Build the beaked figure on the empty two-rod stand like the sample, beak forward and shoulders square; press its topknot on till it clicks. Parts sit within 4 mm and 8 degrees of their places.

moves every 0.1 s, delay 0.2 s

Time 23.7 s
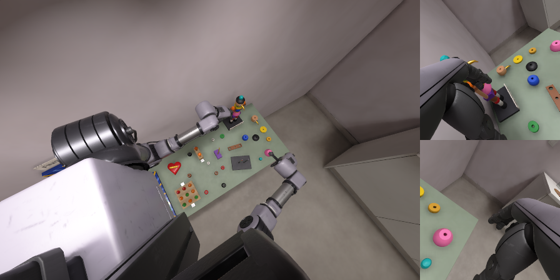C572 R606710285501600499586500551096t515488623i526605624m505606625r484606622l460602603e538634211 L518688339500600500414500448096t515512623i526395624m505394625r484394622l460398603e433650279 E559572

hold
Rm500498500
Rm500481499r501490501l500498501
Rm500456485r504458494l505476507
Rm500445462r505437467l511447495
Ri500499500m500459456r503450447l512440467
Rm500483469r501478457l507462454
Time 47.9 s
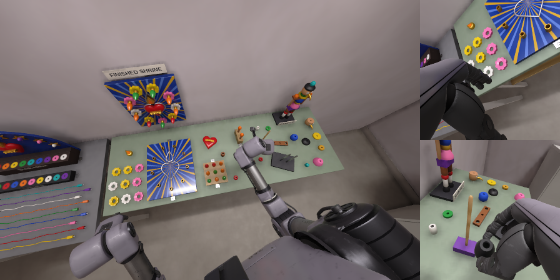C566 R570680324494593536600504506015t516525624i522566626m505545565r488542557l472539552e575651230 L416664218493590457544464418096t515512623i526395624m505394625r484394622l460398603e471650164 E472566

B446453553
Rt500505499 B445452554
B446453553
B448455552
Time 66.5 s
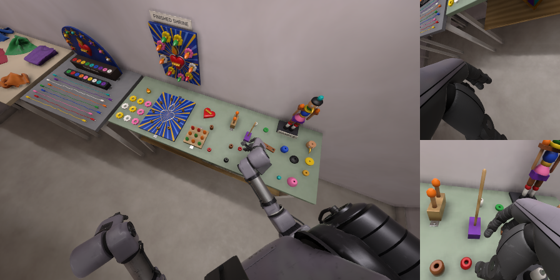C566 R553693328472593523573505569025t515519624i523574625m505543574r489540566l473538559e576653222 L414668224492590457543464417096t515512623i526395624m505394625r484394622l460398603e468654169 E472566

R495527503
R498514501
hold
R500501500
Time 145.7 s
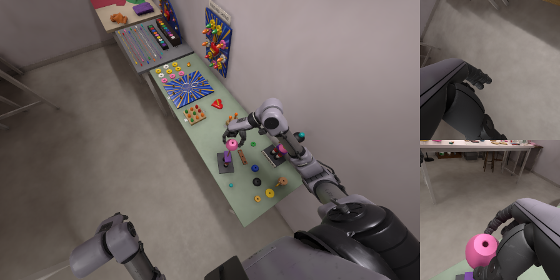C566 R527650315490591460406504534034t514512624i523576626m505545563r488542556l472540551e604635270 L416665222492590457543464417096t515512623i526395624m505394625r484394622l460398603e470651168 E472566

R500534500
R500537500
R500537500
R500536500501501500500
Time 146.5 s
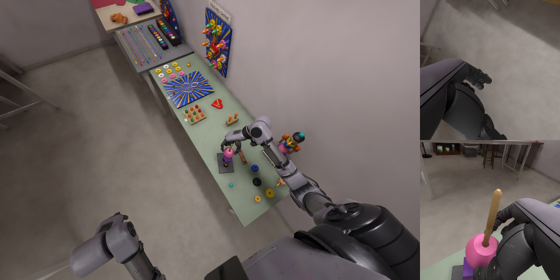C566 R527679315489591460406504534034t514512624i523576626m505545563r488542556l472540551e594645258 L416665222492590457543464417096t515512623i526395624m505394625r484394622l460398603e470651168 E472566

R500523500
R500513500
hold
hold
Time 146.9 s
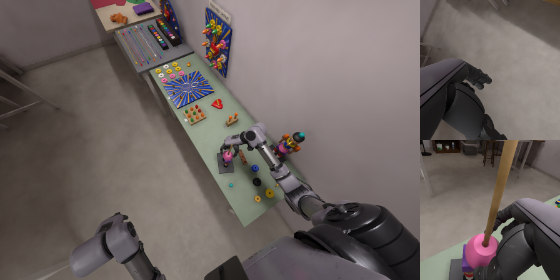C566 R527691315489591460406504534034t514512624i523576626m505545563r488542556l472540551e589647254 L416665222492590457543464417096t515512623i526395624m505394625r484394622l460398603e470651168 E472566

hold
R499500501t503511499i499488498
R500501501t501504500i500496500
R500501500t499500500i500501500
Rt499500500
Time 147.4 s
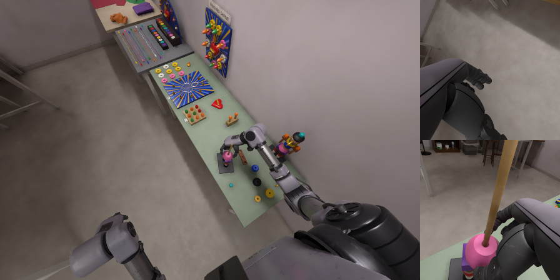C566 R527691315489591460406504535034t515511624i523576626m505545563r488542556l472540551e589647254 L416665222492590457543464417096t515512623i526395624m505394625r484394622l460398603e470651168 E472566

Rt500499500i500501500
R500499502
R502494509t500497500i500503500
R505489518500499500500t500493500i501508500m500499503r500499503l500499502
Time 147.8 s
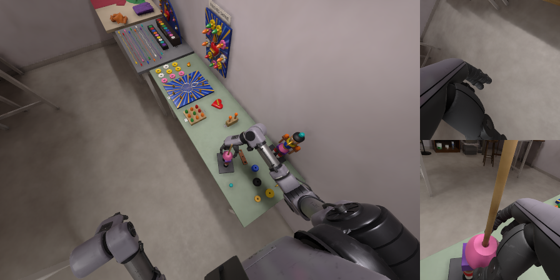C566 R527692315489591460406504535037t514510624i523578626m505545563r488542556l472540551e589647254 L416665222492590457543464417096t515512623i526395624m505394625r484394622l460398603e470651168 E472566

R510487524i501509500m500499507r500499505l500498505
R514487522500498500500t501497500m500498507r500499505l501498506
R524488511500495500500m500500506r500499506l500499505
R532491497500492500500m500500505r500499505
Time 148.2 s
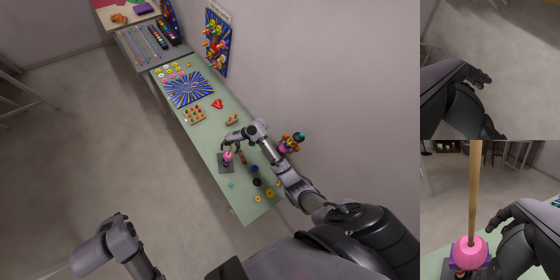C566 R529688321489591460406504534046t514504624i524585626m505544566r488541559l473539553e590645261 L416665223492590457543464417096t515512623i526395624m505394625r484394622l460398603e470651168 E472566

R533495486500492500500t500501500l500500502
R532498481499492500500
R532499475499491500500r500500501
R535500471500490500500
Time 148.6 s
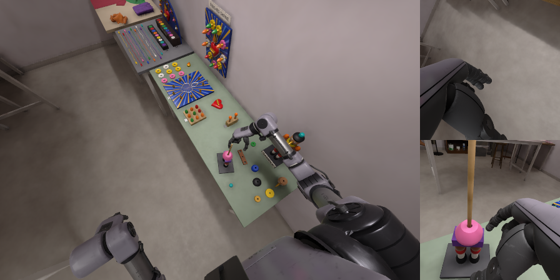C566 R541684322494591459403504524047t515504624i524588626m505543573r489540565l473538559e603638265 L416665222492590457543464417096t515512623i526395624m505394625r484394622l460398603e470651168 E472566

R535500464500489500500m500500501
R535500459499488500500
R531500456499488500500
R527500454500488500500
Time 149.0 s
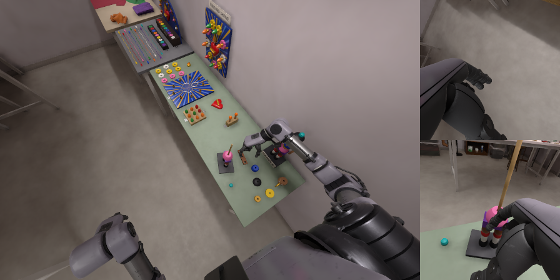C566 R556684309500591459401504510046t515504624i524588626m505543574r489540566l473538559e622627261 L416665222492590457543464417096t515512623i526395624m505394625r484394622l460398603e470651168 E472566

R521500452500488500500
R517500449499489500500
R515503448499494500500
R513507448
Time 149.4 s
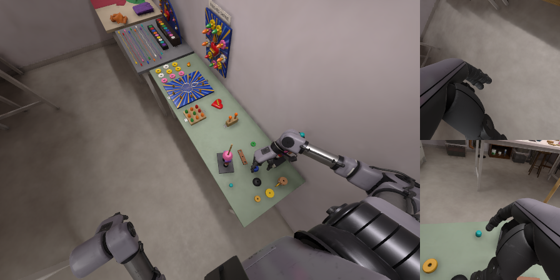C566 R569684289508591460401505491046t515504624i524588626m505543574r489540566l473538559e638606259 L416665222492590457543464417096t515512623i526395624m505394625r484394622l460398603e470651168 E472566

R511515452
R509525459500500500500
R506535472
R504541485
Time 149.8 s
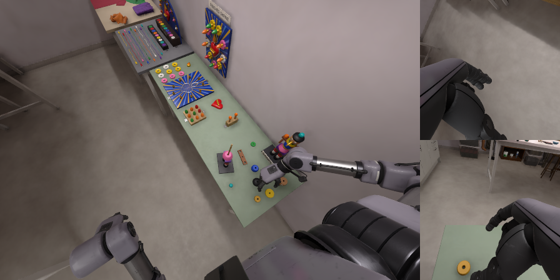C566 R575687267510591460401505485046t515504624i524588626m505543574r489540566l473538559e645590259 L416665223492590457543464417096t515512623i526395624m505394625r484394622l460398603e470651168 E472566

R501546494
R500549498
R499543500
R499531501
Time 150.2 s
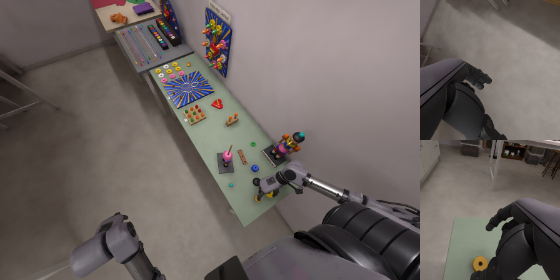C566 R577705259510591460401504486046t515504624i524588626m505543574r489540566l473538559e637614232 L416665222492590457543464417096t515512623i526395624m505394625r484394622l460398603e470651168 E472566

R500518501
hold
hold
hold
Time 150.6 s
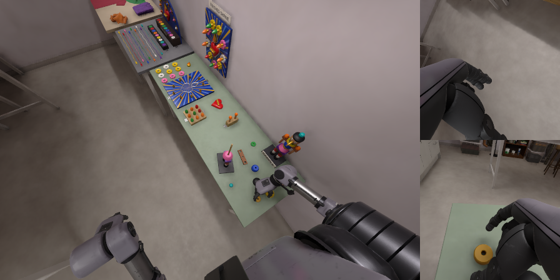C566 R577719259510591459401504486046t515504624i524588626m505543574r489540566l473538559e624628226 L416665222492590457543464417096t515512623i526395624m505394625r484394622l460398603e470651168 E472566

R496503499
R492507499t500504500i500497500
R492510499t500505500i500496500
R496512500i500496500
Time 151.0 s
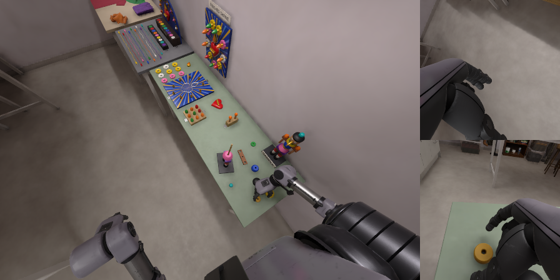C566 R576720259510591460401505485046t515504624i524588626m505543574r489540566l473538559e623629225 L416665222492590457543464417096t515512623i526395624m505394625r484394622l460398603e470651168 E472566

R499513500t500504500i500496500
R499513500t500503500i500496500
R499513500t500503500i500496500
R500512500t500503500
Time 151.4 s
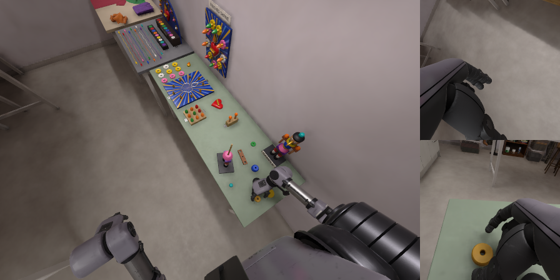C566 R574725258510591460401505486039t515509624i524583626m505543574r489540566l473538559e618634224 L416665222492590457543464417096t515512623i526395624m505394625r484394622l460398603e470651168 E472566

R500508500t500501500i500497500
Rt500506500i499493499m500500498r500500499l500500499
Rt500501500i500499500m500501500r500499500l500500501
Rt500503500i500498500l500500501
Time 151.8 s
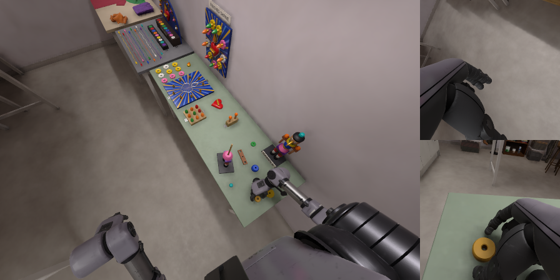C566 R574730258510591459401505486034t515512624i523579626m505543574r489540566l473538559e614637224 L416665222492590457543464417096t515512623i526395624m505394625r484394622l460398603e470651168 E472566

Rt499500500i500499500m500500501r500500501
R500500499t500504500i500495500
R501500498t500505500i500495500
Rt500505500i500495500
Rt500504500i500495500
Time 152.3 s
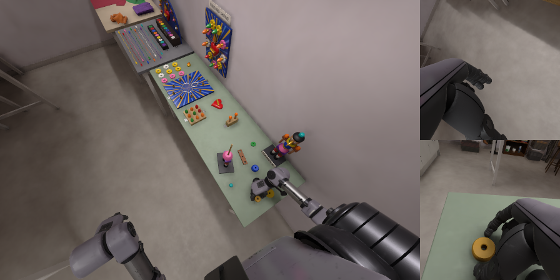C566 R574730258510591460401505486029t515515624i523574625m505544574r489540566l473538560e614637224 L416665222492590457543464417096t515512623i526395624m505394625r484394622l460398603e470651168 E472566

Rt500504500i500495500
Rt499505500i499495500
Rt500505499i500496499m500500499r500500499l500500499
Rt500510498i499491497m500500497r500500497l500500497
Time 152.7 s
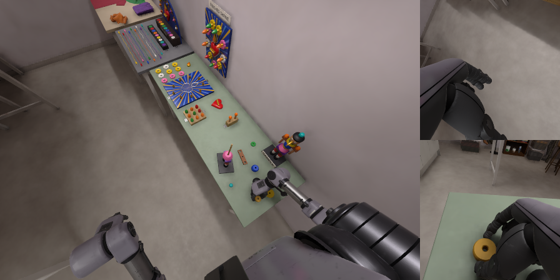C566 R574730258510591460401505486022t516519625i522569626m505543574r489540566l473538560e614636224 L416665222492590457543464417096t515512623i526395624m505394625r484394622l460398603e470651168 E472566

Rt501515497i499487496
Rm500500497r500500497l500500497
Rt501516497i499487496m500500497r500500497l500500498
R499498500m500500497r500500497l500500498
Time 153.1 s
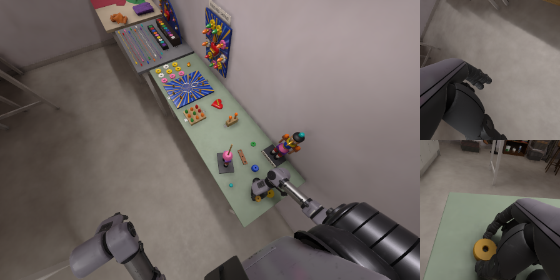C566 R574730258510591460401505486020t515520624i522567625m505543572r489540564l473538558e614636224 L416665222492590457543464417096t515512623i526395624m505394625r484394622l460398603e470651168 E472566

R500490500m500500497r500500497l500500498
R501479500
R501466500t504515497i499486496m500500497r500501497l500501498
R500456500
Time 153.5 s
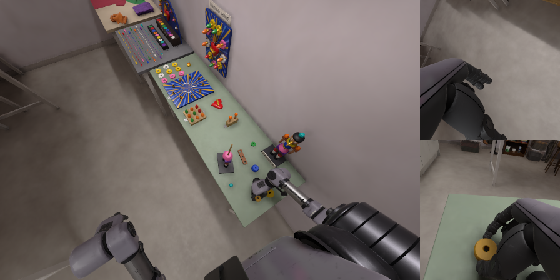C566 R574728258510591460401505486019t514521624i522567625m505544568r489540560l473538555e615635224 L416665222492590457543464417096t515512623i526395624m505394625r484394622l460398603e470651168 E472566

R501451500m500500497r500501498l500501498
R500448501
R496447503t500506499i500495499m500501498r500501499l500501498
R491449505t498492503i501510504m500500510r500499509l500499507
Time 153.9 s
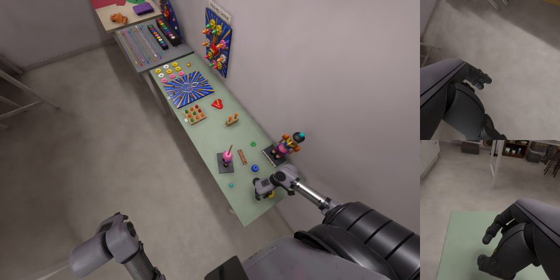C566 R574710258511591460401505485003t517532622i521556622m505544565r488541557l473539553e630623226 L416665222492590457543464417096t515512623i526395624m505394625r484394622l460398603e470651168 E472566

R488460506t498494503i501508504
R492480503t498498502i500504503
Rt499504501
Rt500506500i500496500
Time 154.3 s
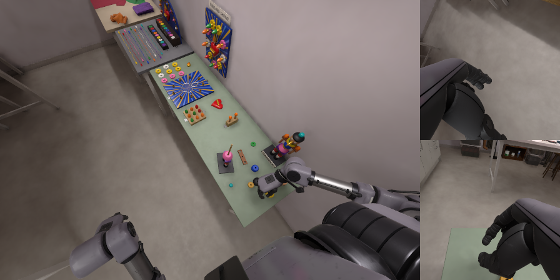C566 R571689260511591460401505485006t516531624i522560625m505543572r489540564l473538557e644601245 L416665223492590457543464417096t515512623i526395624m505394625r484394622l460398603e470651168 E472566

Rt500506500i499495500
Rt500505500
Rt500504500i500495500
Rt500505500i499495500
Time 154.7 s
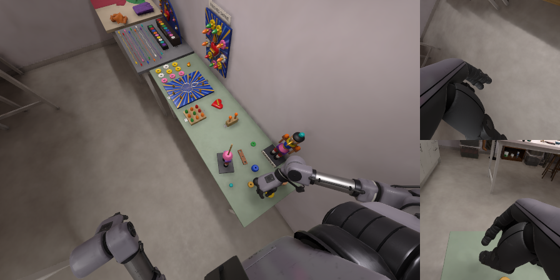C566 R570688260510591460401505486000t515536624i521557626m505544574r489540566l473538559e644599246 L416665222492590457543464417096t515512623i526395624m505394625r484394622l460398603e470651168 E472566

Rt500505500i500495500
Rt500506498i499493497m500500499r500500499
Rt501511496i499488495m500500497r500500497l500500498
R500504502500504500500t501506497i499493497
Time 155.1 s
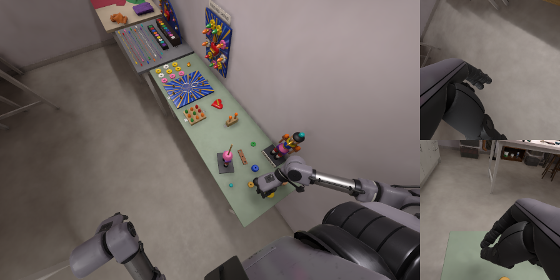C566 R570688260510591460401505486000t515541625i521552626m505544574r489540566l473538559e644599246 L416665222492590457543464417096t515512623i526395624m505394625r484394622l460398603e470651168 E472566

R501511506501511500500t501491500i501509501m500500499r500500499l500500499
R501516508501515500500t501476501i502524501m500500502r500500502l500500502
R501518509501517500500t501473501i503528501m500500503r500500503
R500518510502518500500i502520500
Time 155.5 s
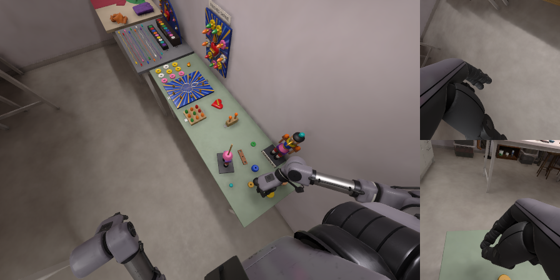C566 R570690261507591460400505493000t514541624i521551625m505544572r489540563l473538557e644600245 L416665222492590457543464417096t515512623i526395624m505394625r484394622l460398603e470651168 E472566

R501518509502518500500
R501518509502517500500
R501518509502518500500
R500518509502517500500
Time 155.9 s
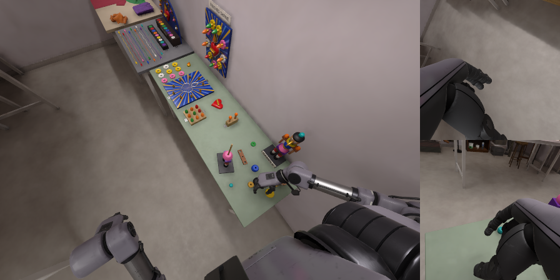C566 R570698265496592461402505519031t515515625i523578626m505544574r489540566l473538560e643604238 L416665222492590457543464417096t515512623i526395624m505394625r484394622l460398603e470651168 E472566

R501518509502517499500
R500518509502518499500
R500518509502518500500
R501518509502517500500
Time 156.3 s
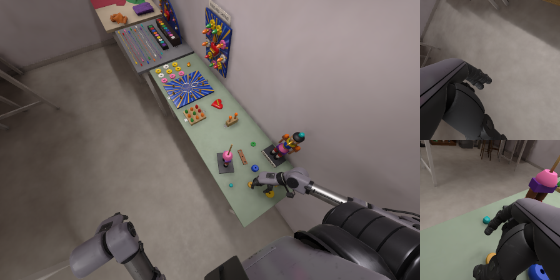C566 R570706269487593465411504545033t515513625i523579626m505544574r489540566l473538560e639610228 L416665222492590457543464417096t515512623i526395624m505394625r484394622l460398603e470651168 E472566

R501518509501517499500
R500517509501517499500
R500517508502517499500
R500512505501512499500
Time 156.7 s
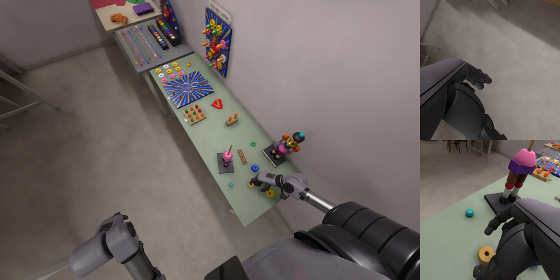C566 R570714274479593471426504567033t515513625i523579626m505544574r489540566l473538560e632618219 L416665222492590457543464417096t515512623i526395624m505394625r484394622l460398603e470651168 E472566

R500505502
hold
hold
R499501500
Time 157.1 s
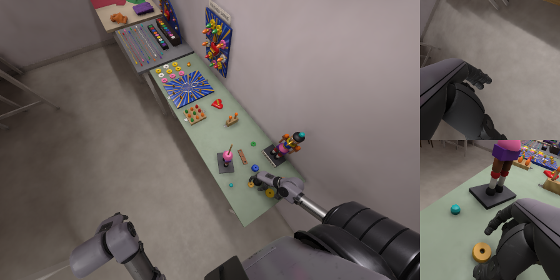C566 R570719276475594476438503578033t515513625i523579626m505544574r489540566l473538560e627622213 L416665222492590457543464417096t515512623i526395624m505394625r484394622l460398603e470651168 E472566

R496505504500501500500
R493509507
R494514505
R497518503
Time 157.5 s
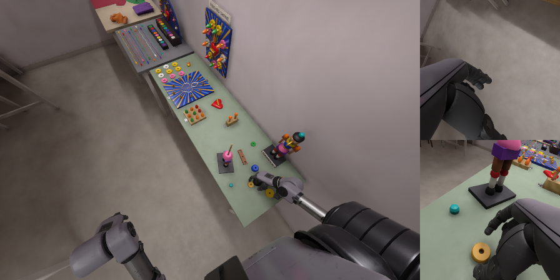C566 R569720277475594476438503579033t515513625i523579626m505544574r489540566l473538560e625624213 L416665222492590457543464417096t515512623i526395624m505394625r484394622l460398603e470651168 E472566

R499519501
R500516500
R500509500
R500503500
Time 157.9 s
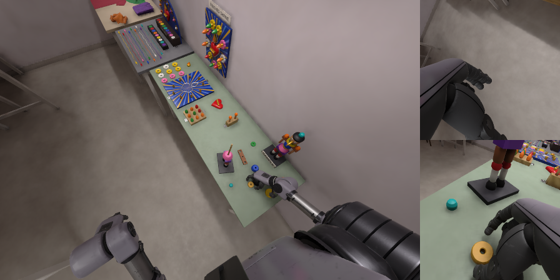C566 R567727279475594476439503579033t515513625i523579626m505544574r489540566l473538560e619630214 L416665222492590457543464417096t515512623i526395624m505394625r484394622l460398603e470651168 E472566

hold
hold
Rt500505500i500496500
Rt500506500i499494500
Ri499494500
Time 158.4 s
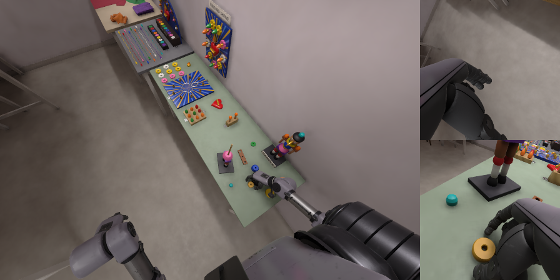C566 R567729279475594476438503579033t515514625i523579626m505544574r489540566l473538560e618631214 L416665222492590457543464417096t515512623i526395624m505394625r484394622l460398603e470651168 E472566

Rt500505500i499493500
Rt500505500i499493500
Rt500505500i500493500
Rt500503499i500496499
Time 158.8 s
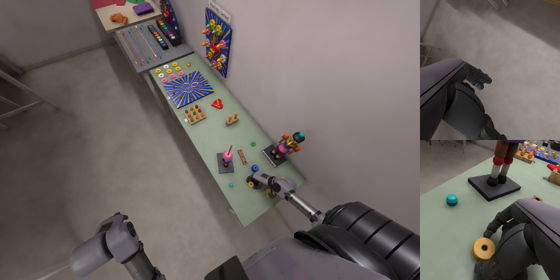C566 R567729279475594476439503579023t515519625i523571626m505544574r489540566l473538560e618631214 L416665222492590457543464417096t515512623i526395624m505394625r484394622l460398603e470651168 E472566

Rt500509498i499491497m500500498r500500498l500500499
Rt501514497i499487496m500500497r500500497l500500497
Rt501512498i499490497m500500497
R500495501501499500500t501509498i499493498m500500497r500500497
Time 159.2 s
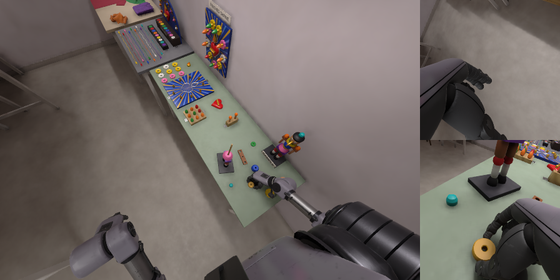C566 R567729278475594476438503579021t515520625i522568626m505544573r489540565l473538559e618631214 L416665222492590457543464417096t515512623i526395624m505394625r484394622l460398603e470651168 E472566

R499486501501498499500m500500497r500500497l500500498
R497475503500494499500t502508499m500500497l500500498
R493465507500488500500i499491498m500500497r500500497l500500498
R489459510500484500500t502509499m500500497l500500498
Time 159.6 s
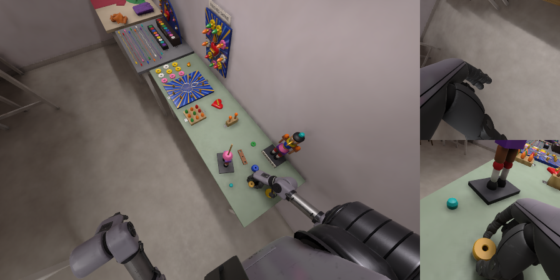C566 R567725279476594476437503577020t514521624i522569626m505544569r489540561l473538556e619630214 L416665222492590457543464417096t515512623i526395624m505394625r484394622l460398603e470651168 E472566

R487458511499483500500t501511498i499490497m500500497r500501497l500501498
R487457511499482501500t501512498i499488497m500500497l500501498
R487457512500482501500t502514497i499487496m500500497r500501498l500501498
R487458512500482500500t503515497i499486496m500501498r500501498l500501498
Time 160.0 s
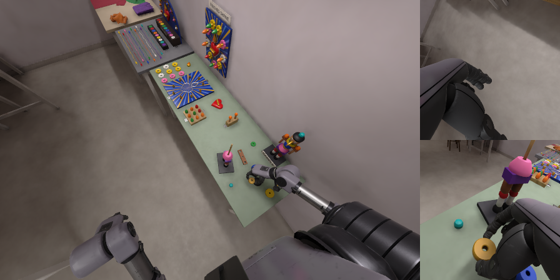C566 R562708283483594471420504560020t515521624i522568625m505544566r488541558l473539553e629623222 L416665222492590457543464417096t515512623i526395624m505394625r484394622l460398603e470651168 E472566

R485458512499482500500
R485457514499483500500t502515497m500501499r500501499l500501499
R485457514500483501500
R485458513500484501500
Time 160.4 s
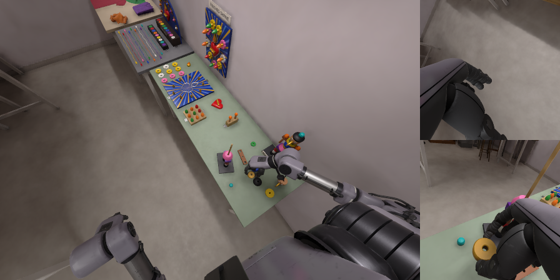C566 R557689288491594468407504537020t515521624i522568625m505545563r488542556l472540551e636615239 L416665222492590457543464417096t515512623i526395624m505394625r484394622l460398603e470651168 E472566

R484458513499485500500
R483457515499489500500
R483457515
R483457516
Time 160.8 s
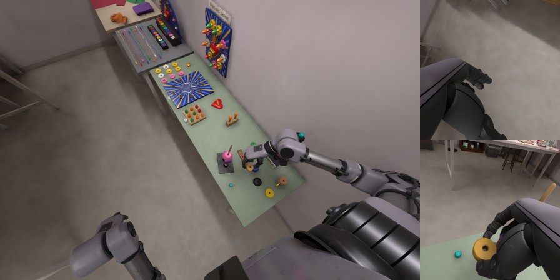C566 R550670294499594467401504514020t514521624i522568625m505545563r488543556l472540551e638607258 L416665222492590457543464417096t515512623i526395624m505394625r484394622l460398603e470651168 E472566

R481457517
R478460519
R476465522
R474475524
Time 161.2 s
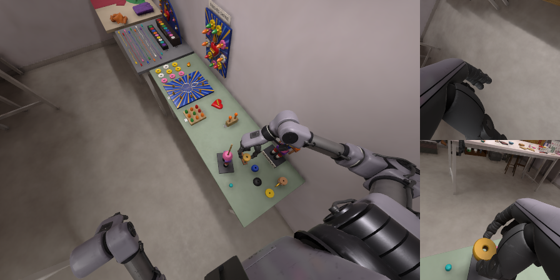C566 R542651301500594467401504512020t514521624i522568625m505545563r488543556l472540551e635604269 L416665222492590457543464417096t515512623i526395624m505394625r484394622l460398603e470651168 E472566

R472488525
R475500521
R482509515
R491511509t504515497
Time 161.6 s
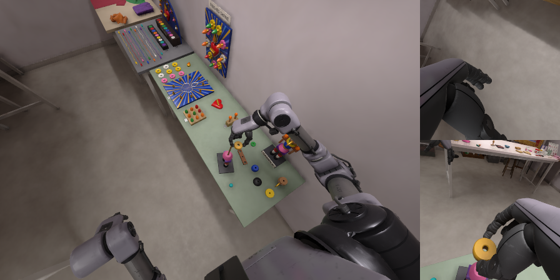C566 R531642311499594466401503512020t514521624i522568625m505545562r488543556l472540551e613627275 L416665222492590457543464417096t515512623i526395624m505394625r484394622l460398603e470651168 E472566

hold
hold
R500500500
hold
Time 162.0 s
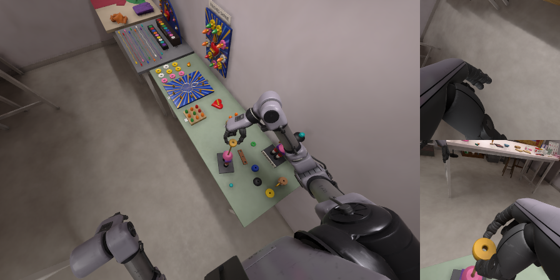C566 R527645315499594466401504512021t515521624i522568625m505545562r488543556l472540551e598636275 L416665222492590457543464417096t515512623i526395624m505394625r484394622l460398603e470651168 E472566

Rt502513497i499488497
R500501500500499500500t501507499i499494499
R499504500m500500501r500500501l500500501
R498506500m500500502l500499501
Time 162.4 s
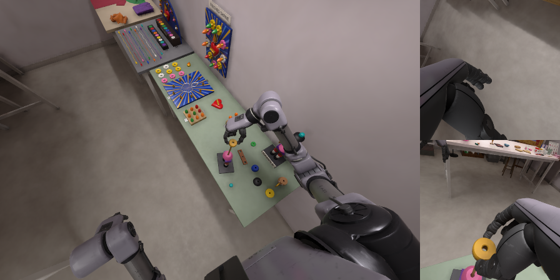C566 R527645314499594466401504512021t516521624i522568625m505545562r488543556l472540551e598636275 L416665222492590457543464417096t515512623i526395624m505394625r484394622l460398603e470651168 E472566

R499506500r500499502
R500506500
R500508501
R500512500
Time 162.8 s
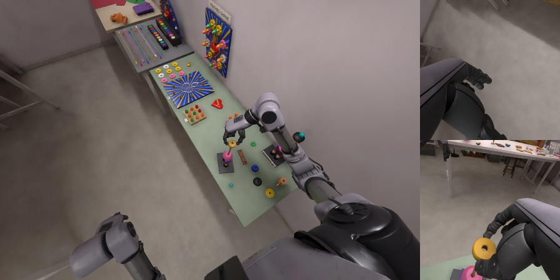C566 R527647315499594466401504512021t516521624i522569626m505545564r488542557l472539552e596637274 L416665222492590457543464417096t515512623i526395624m505394625r484394622l460398603e470651168 E472566

R500518500
R500525500
R500532500
R500535500
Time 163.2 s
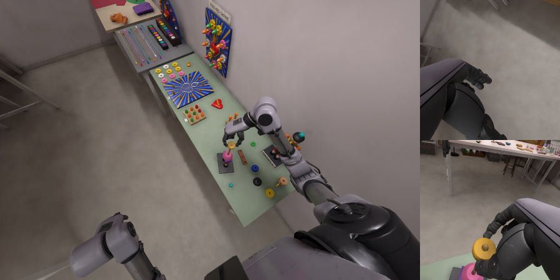C566 R527654315499594466401504511021t516521624i522569626m505545564r488542558l472539552e595640271 L416665222492590457543464417096t515512623i526395624m505394625r484394622l460398603e470651168 E472566

R500538500
R500538500t500508499i499491498
R500538500t500509499r500501499
R500534500t501511498i499489497m500500499l500501500
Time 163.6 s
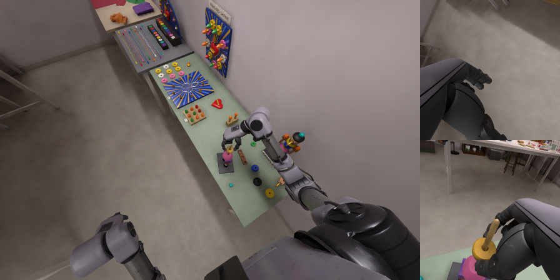C566 R527670315499594466401503511021t516521624i522569626m505545564r488542558l472539552e590644264 L416665222492590457543464417096t515512623i526395624m505394625r484394622l460398603e470651168 E472566

R500527500t502513498i499488497r500501498l500501499
R500518500
R500508500t502511498i499490498m500500499
Rt501507499i499494499
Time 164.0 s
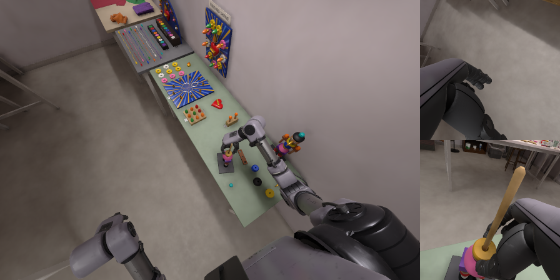C566 R527683315499594466401504511021t515521625i522568626m505545564r488543556l472540551e586647259 L416665222492590457543464417096t515512623i526395624m505394625r484394622l460398603e470651168 E472566

Rm500500501r500500501l500499501
R500500500r500499502
Rt501504499i500495499r500500501
R500501500t500501500i500499500m500500499r500500499l500501499
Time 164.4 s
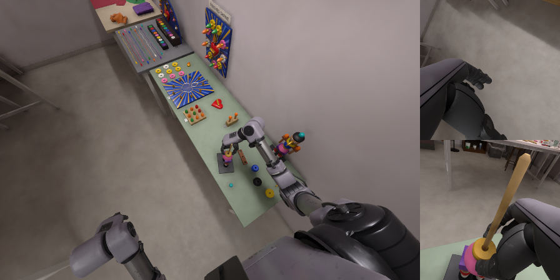C566 R527684315500594466401504511021t515521625i522569626m505545564r488543556l472540551e585647258 L416665222492590457543464417096t515512623i526395624m505394625r484394622l460398603e470651168 E472566

R500502500t500499500i500501500
hold
Rt500499500i500501500
Ri500501500
